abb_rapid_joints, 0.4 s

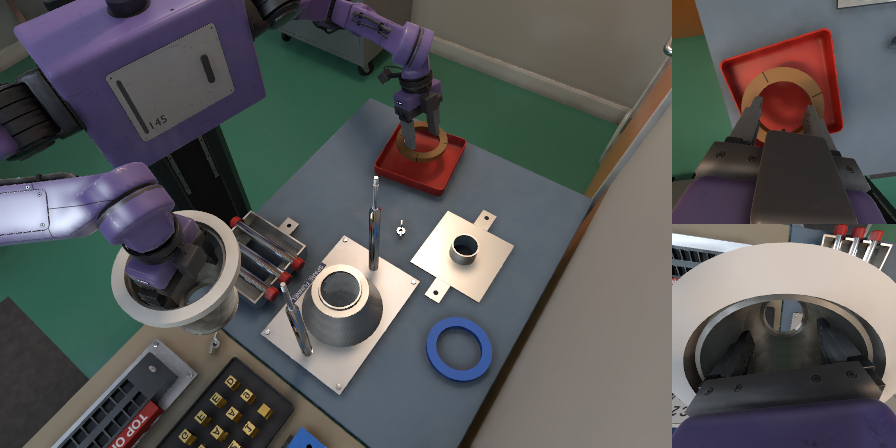R joints 128 51 63 118 -37 -100 61, 429 -178 234, 0 0 -100, -50 87 0, 88. L joints 141 133 37 135 -89 -108 43, 356 412 72, 29 -2 -96, -8 -100 0, 59. Torso joints 740. Base. Camera 805 -171 823, -45 31 -84, 65 76 -6
T_ROB_R: MoveAbsJ [128.0,50.8,63.4,117.8,-36.5,-100.2,61.1], vmax, fine, tool0;
T_ROB_R: g_MoveTo 87.6;
T_ROB_L: MoveAbsJ [141.1,133.5,37.1,135.4,-88.7,-107.9,43.2], vmax, fine, tool0;
T_ROB_L: g_MoveTo 59.5;
Set_torso [740.4];
Set_base [0.0,0.0,0.0];

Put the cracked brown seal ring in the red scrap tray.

T_ROB_R: MoveAbsJ [128.2,50.8,63.5,117.8,-36.2,-100.4,61.3], vmax, fine, tool0;
T_ROB_R: g_MoveTo 93.9;
T_ROB_L: MoveAbsJ [140.7,132.1,34.6,134.5,-91.6,-104.3,42.8], vmax, fine, tool0;
T_ROB_L: g_MoveTo 71.9;
Set_base [0.1,0.0,0.0];
